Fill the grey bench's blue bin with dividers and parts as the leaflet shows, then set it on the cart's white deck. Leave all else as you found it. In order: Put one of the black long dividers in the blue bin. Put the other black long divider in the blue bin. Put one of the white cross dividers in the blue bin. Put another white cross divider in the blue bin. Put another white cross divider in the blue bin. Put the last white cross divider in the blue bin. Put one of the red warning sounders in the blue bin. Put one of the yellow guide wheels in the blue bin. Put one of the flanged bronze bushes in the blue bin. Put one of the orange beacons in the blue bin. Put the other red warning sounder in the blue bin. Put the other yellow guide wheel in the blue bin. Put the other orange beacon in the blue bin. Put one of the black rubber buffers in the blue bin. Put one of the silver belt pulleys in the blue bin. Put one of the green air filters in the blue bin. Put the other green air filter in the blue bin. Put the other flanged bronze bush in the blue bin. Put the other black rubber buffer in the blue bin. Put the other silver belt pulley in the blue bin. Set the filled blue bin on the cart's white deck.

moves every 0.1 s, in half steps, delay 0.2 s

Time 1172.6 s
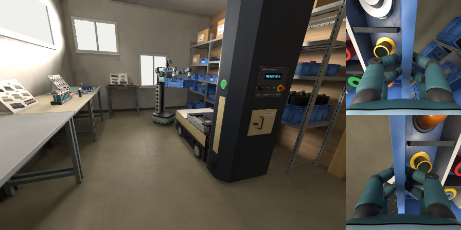C518 R514552922499600500559501580000t520489632i519503625m481502625r481489632e436509922 L599552999499600501560500580000t519511630i519498626m481498625r481510631e579511999

Lr500491498 B502506493
Lt500489499r500490497 B505511486
Rt499502499r500502499 Lt500487495r500488495 B511521473
Rr500504498 Lt500488494 B516532460
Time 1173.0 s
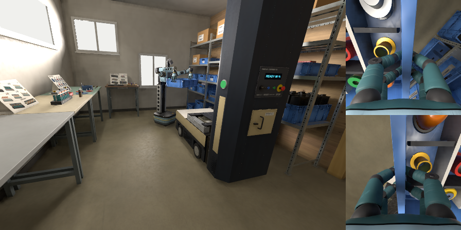C518 R512552922499600500562501578000t519491632i519503625m481503625r481490632e436509925 L602551999499600501563500578000t519511634i519497626m481498626r481511633e585511999

Rt499504498r500505497 B521541449
Rt499508497r500509496 B525548440
Rt500511495r500512495 Lt500500497r500497498 B528552433
Rt500513494 Lt500503497r500498498 B530555428
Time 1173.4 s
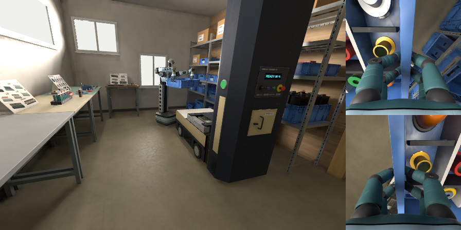C518 R512552924499600501572501569000t518489632i519502625m481502625r481489632e437509939 L615552999499600502573500569000t519509633i519497626m481497626r481510632e611511999

L492478506499500498500t500504497 B531557427
Lt500499496r500495497 B531556428
Rt501502500r500502499 Lt500493496r500491496 B530554431
Rr500504499 Lt500488497r500488495 B527549437
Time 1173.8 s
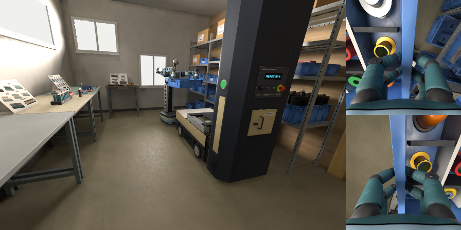C518 R510552928499600501584500555000t518491631i519503625m481503625r481490632e439509954 L631552999499600501584500554000t519513631i519498626m481499625r481512633e637511999

Rt501504499r500505498 B523543445
Rt501507498r500509497 Lr500493498 B518535455
Rt500510496r500511496 Lr500491498 B513526466
Rt500512495r500512495 B508516479
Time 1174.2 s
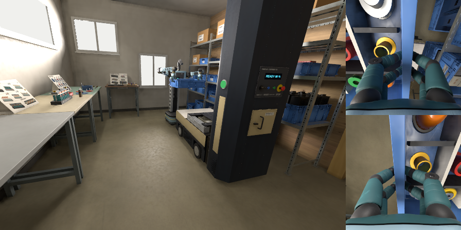C518 R511552932499600501593501536000t519489632i519503625m481502625r481489632e445509974 L645552983499600501594500535000t519511631i519497626m481498626r481511632e667511999

Lr500490497
Lr500488495
hold
hold
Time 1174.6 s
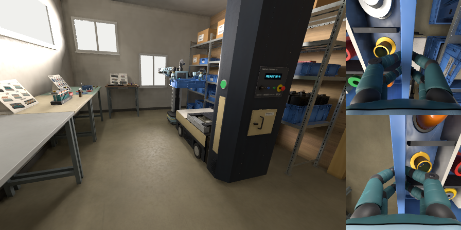C518 R510552933499600501595501531000t519490632i519503625m481503625r481490632e447509977 L647552976500600501596500529000t519511631i519497626m481498626r481511633e671511999

Rt499502498r500503498
Rt499504498r500505498
Rt498505497r500507497
Rt499508496r500509496
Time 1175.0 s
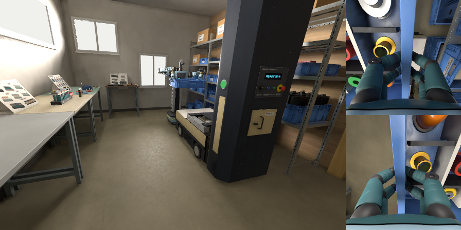C518 R509552933499600501595500531000t519490632i519503625m481503625r481490632e447509976 L646552977500600501595500530000t519510631i519497626m481497626r481510632e671511999

Rt499511495r500511495
Rt500513495r500512495
hold
hold
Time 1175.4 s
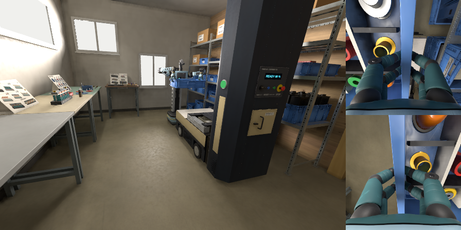C518 R509552933499600501595501531000t518490631i519503625m481502625r481490632e447509976 L646552977500600501595500530000t519510631i519497626m481497626r481510632e671511999

Rt501502500r500502499
R498482508t502503499r500504499 L497482507
R497490509t503505498r500506498e508506494 L497490509e496506491
R496504508t502508497r500509497e508520494 L498504508e496520491
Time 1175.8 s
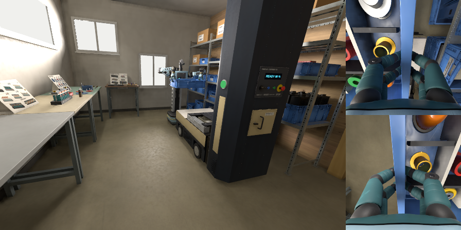C518 R509552933499600501595500531000t518490632i519503625m481503625r481489632e447509976 L646552977500600501595500530000t519510631i519497626m481497626r481510632e671511999

R497518507t501511495r500512495e508536494 L498518508e496536491
R497532507t499513494r500512495e508544494 L499530506e496544491
R497542507e507550496 L499542506e497550492
R497546507e505552497 L497546507e498552494
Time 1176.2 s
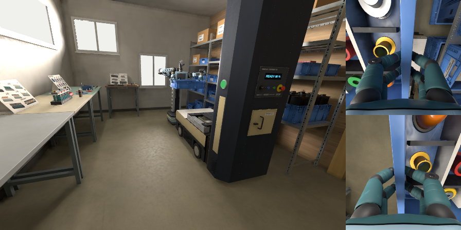C518 R509556933499600501595501531000t520490632i519502625m481502625r481490632e447513976 L646556977500600501595500530000t519510631i519497626m481497626r481510632e671514999

R497542507t498503499r500504498e507552496 L497544509e498552494
R497536507t498504498r500505497e507550496 L497538509e497550492
R497536507t498506498r500507496e507550496 L498536508e497550492
R497534507t499509497r500510496e507548496 L499534506e498550489
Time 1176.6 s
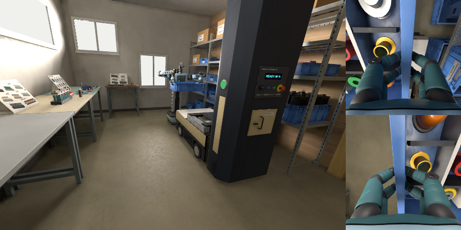C518 R509568933499600501595501531000t518489632i519503625m481502625r481489632e447523977 L646568977500600501595500530000t519510631i519497626m481497626r481510632e671525999

R497532507t500512496r500512495e507546496 L499530506e498548489
R497528507t501513494e507544496 L499528506e496544491
R497532507e507546496 L497530507e497546492
R497530507e507546496 L497530507e497546492
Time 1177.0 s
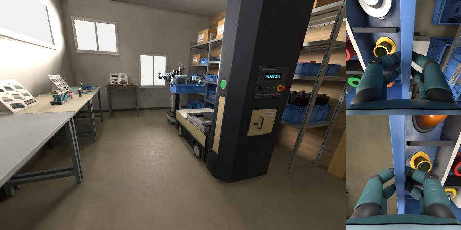C518 R509578933499600501595501531000t518490632i519503625m481502625r481490632e447533976 L646577977500600501595500530000t519510631i519497626m481497626r481510632e671534999

R497530507t500502499r500503499e507546496 L497532507e497546492
R497530507t500503499r500504499e507546496 L497530507e497546492
R497532507t501505498r500507498e507546496 L497530507e497546492
R497528507t501508497r500510497e507544496 L500528507e497546492
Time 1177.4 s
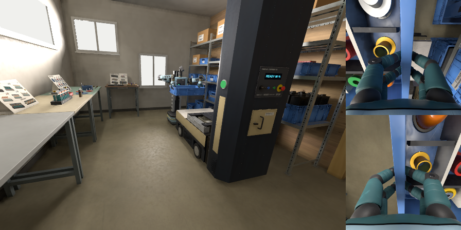C518 R509588933499600501595500531000t518489632i519502625m481502625r481489632e447544976 L646588977500600501595500530000t519510631i519497626m481497626r481510632e671546999

R497520507t501511495r500511496e508542494 L500522507e496542491
R499508506t500513494r500512495e508532494 L500510507e496532491
Re508518494
hold
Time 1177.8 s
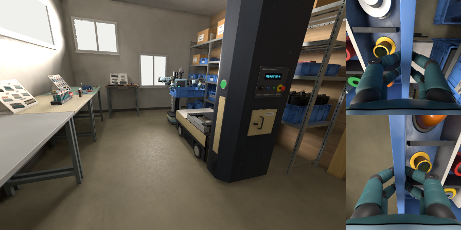C518 R509595933499600501595501531000t519490632i519502625m481502625r481489632e447551976 L646595977500600501595500530000t519510631i519497626m481497626r481510632e671553999

Rt499503499r500504498
Rt499505499r500505497
Rt498506498r500507496
Rt499509497r500509496
Rt499512495r500512495 B501500500
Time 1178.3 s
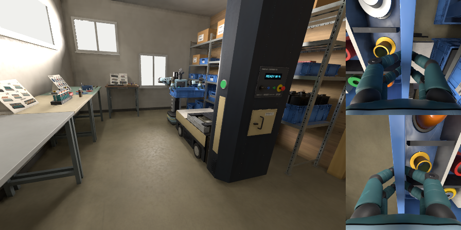C518 R509596933499600501595501531000t518489632i519502625m481502625r481489632e447554976 L646596977500600501595500530000t519510631i519497626m481497626r481510632e671555999

Rt501514494 B507503499
B519509497
L501482502 B531515495
Rt500502499r500503499 B541520493
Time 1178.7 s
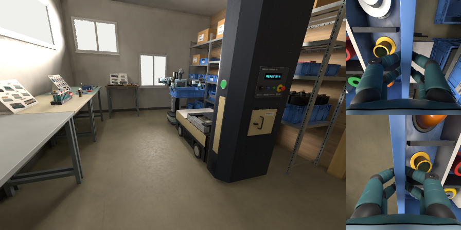C518 R511595931500600501595500531000t518491632i519502625m481503625r481490632e449554974 L648595975500600501596499529000t519510631i519497626m481497626r481510632e674555999

Rt500503499r500505499 Lr500497498 B548523492
R499480506t500504498r500508498 Lr500496497 B550523492
Rt501508496r500511496 Lr500495497 B548522492
Rt501511494r500512495 Lr500493497 B541519493
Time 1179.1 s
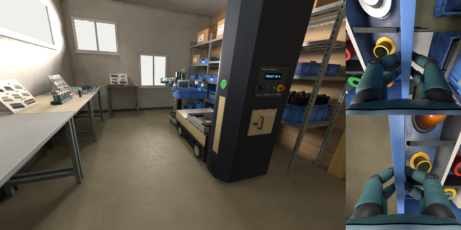C518 R522596917499600501596501529000t518489632i519502625m481502625r481488632e459554963 L660596957500600502596500527000t519511631i519497626m481498626r481511632e684555999

Rt501513493r500512495 Lr500490496 B532515495
Lr500488495 B520509497
hold
Rt499503500r500503498
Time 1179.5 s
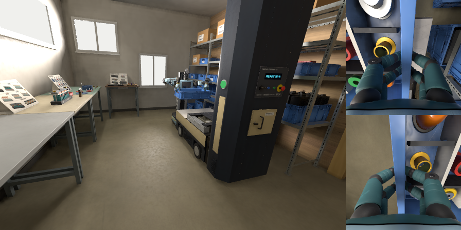C518 R533596903499600501596501527000t519490631i519503625m481502625r481490632e471554950 L671596941500600501597500525000t519511631i519497626m481498626r481511632e699555999

Rt498504500r500505497
Rt497506500r500506497
Rt498510498r500510496
Rt499512496r500512495 Lr500496499
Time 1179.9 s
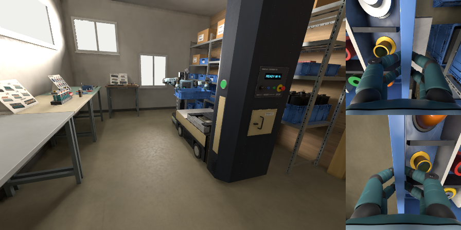C518 R531596904500600500596500527000t518489632i519502625m481502625r481488632e471554950 L670595942500600501597500525000t519510631i519497626m481497626r481510632e699555999

Rt501514493r500512495 Lr500494498
Lr500491497
Lr500489496
Rt502502498r500503499 Lr500488495
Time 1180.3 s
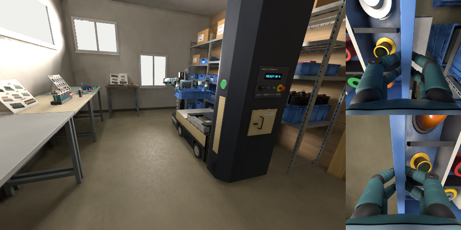C518 R532596903499600501596501527000t517491633i519503626m481503625r481490632e471554949 L671596942500600501597500525000t519511631i519497626m481498626r481511632e699555999

Rt502503497r500505498
Rt502504496r500507497
Rt501508495r500511496 L499478506
R501482504t500510494r500512495 L503482505
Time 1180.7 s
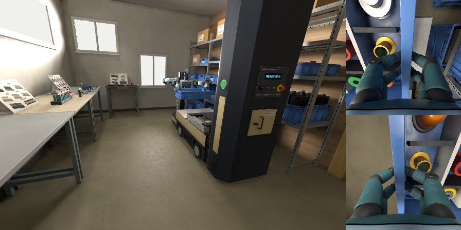C518 R532596903499600501596500527000t519489632i519502625m481502625r481489632e471554950 L670596942500600501597500525000t519510631i519497626m481497626r481510632e699555999

R504488499499500498500t499513494 L508490502497498499500
R514504488 L520506491
R526518478 L532520479
R538536467 L544536468
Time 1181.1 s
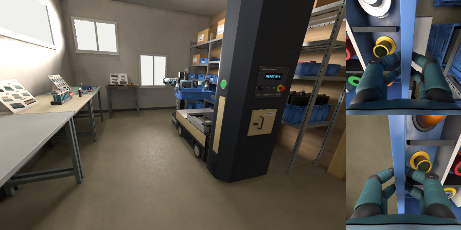C518 R533597903500600501596500527000t519490630i519502625m481502625r481490632e472554949 L671597941500600501597500526000t519510631i519497626m481497626r481510632e699555999

R548548460t499503502r500504499 L553548460
R554556454t499504502r500505498 L559556455
R557558452497502499500t499506502r500507497e566512451 L561558454
R557558452t499509499r500510496e571516452 L563558453
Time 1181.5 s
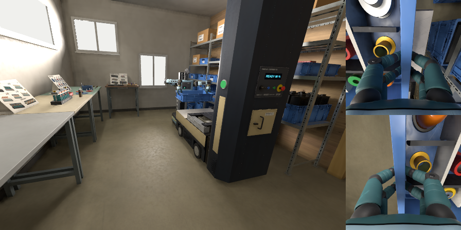C518 R541609895500600502596500527000t518489633i519503625m481503625r481489632e480555942 L680609933499600501597500526000t519510631i519497626m481497626r481510632e698559999

R557558452t500511496r500511495e575520454 L561558454
R555560453t501510494r500512495e578526458 L559558455
R554562454e580532461 L558560457
R549564458t501502497r500502499e576526470 L553564460
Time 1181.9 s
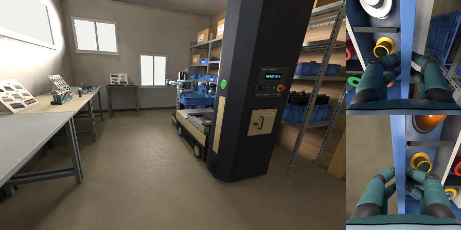C518 R551621887499600502596500527000t518491634i519504626m481503625r481490632e489558935 L690621925499600501597500526000t519510631i519497626m481497626r481510632e697562999

R543566464t500502496r500504498e574532474 L548564463
R533566471t500502496r500505498 L539564472
R524564479t500505495r500509496 L530562477
R514564486t500509495r500511495 L520562487
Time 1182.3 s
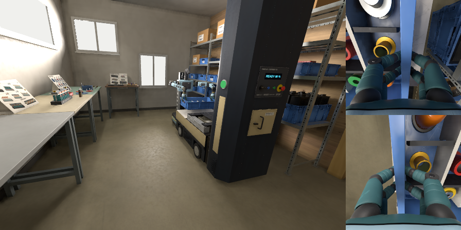C518 R560636879500600502596500526000t519489632i519503625m481503625r481489632e502564930 L699636917499600501597501526000t519510631i519496626m481497626r481510632e693567994

R507562493t500512496r500512495 L513562494
R501554497e534532497 L506552501
R497542502 L502540503
R495526503 L499524506
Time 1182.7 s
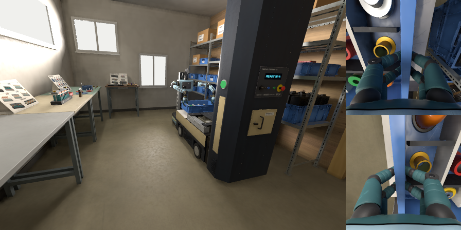C518 R564653875500600501596500526000t519490631i519503625m481503625r481490632e511574928 L703653913499600501597501526000t519510631i519497626m481497626r481510632e689575987

R493516504 L497514507
R495510503 L497508507
R495508503t500503501r500503499 L497506507
R495504503t500505501r500505498 L499504506
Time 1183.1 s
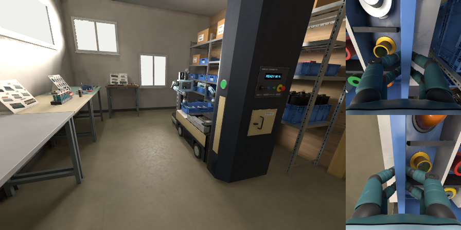C518 R564660875500600501596500526000t519490631i519503626m481503625r481490632e513576928 L703661913499600501597500526000t519510631i519497626m481497626r481510632e687579985

R493508504t500507500r500506497 L499506506
R492508503t500510498r500509496 L499508506
R492506503t499511496r500511496
Rt499511494 Lt500492497r500498500
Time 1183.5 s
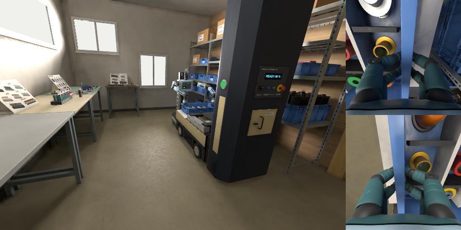C518 R565663875501600500596500526000t519490633i519501624m481501624r481490631e515579928 L703663913500600500596500526000t519509630i519498624m481499624r481509632e686581984

Lt500490496r500497499
Rt501500498r500501500 Lt500489497
Rt501500498 Lt500488496r500493497
Rt502500497r500502499 Lt500488496r500495497
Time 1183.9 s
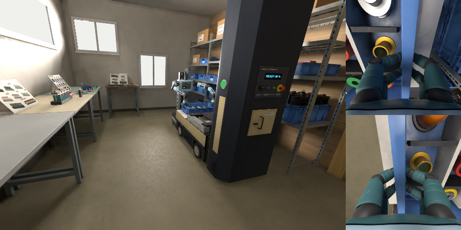C518 R564663875500600500596500526000t518491632i519500623m481500622r481491632e515579928 L703663913500600500597500526000t519509631i519500623m481501623r481511632e685581983

R492516503t501503497i500490493m500490493r500504498 L500516507t500489496i500511492m500510493r500497498
R491514501t500502499i500496497m500496497r500503499 L499514506t500496499i500505497m500505497r500499500
R492508503t499501501i500502501m500502501r500501500 L499508506t500502500i500499499m500499500r500500501
R492506503t499499501i500504501m500504501r500498500 Lt500507500i500495500m500494502r500504500
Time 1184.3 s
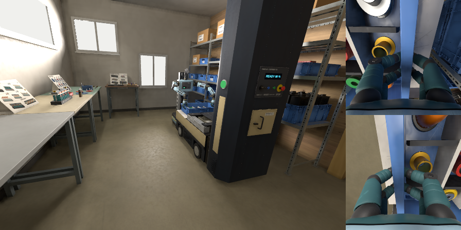C518 R565664875500600500596500526000t520488630i519497621m481497621r481489632e516580928 L703664913500600500596500526000t519507631i519499624m481503622r481512632e685582983

Rt499496501i500506502m500505502r500495501 Lt500510501i500493501m500491503r500507500
Rt500487500i500517506m500517506r500483500 L499504506t500520500i500477505m500476506r500519498
Rt500484499i500523507m500523507r500476499 Lt500524500i500479506m500478507r500520498
Rt500488499i500521507m500521507r500481499 Lt500515500i500482505m500481506r500512499
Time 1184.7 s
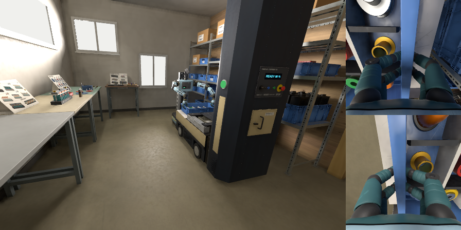C518 R564664875500600500597500526004t518484632i519504623m481504623r481487632e516580928 L703665913500600500596500527010t518517631i519491625m481494625r481518632e684582983

Ri500515504m500515504r500492499 Lt500504500m500489503r500503499
Ri500509503m500508503r500499500 Li500495501m500493501
Rm500505501r500502500 Lt500497500i500498501m500496501r500498500
Ri500503501m500503501r500502500 Lt500498500
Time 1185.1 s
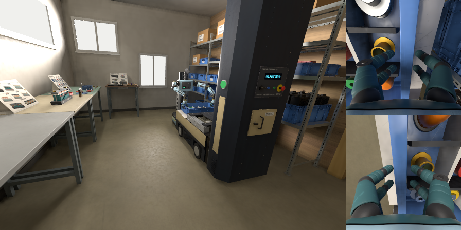C518 R564665875500600500597500526035t518472631i519523630m481524630r481469631e516581928 L703665913500600500596500526041t518531631i519474630m481476630r481530631e684582983

Ri500502500 Li500499501
Lm500499500
hold
L497498502
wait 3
R498486501 L498484504
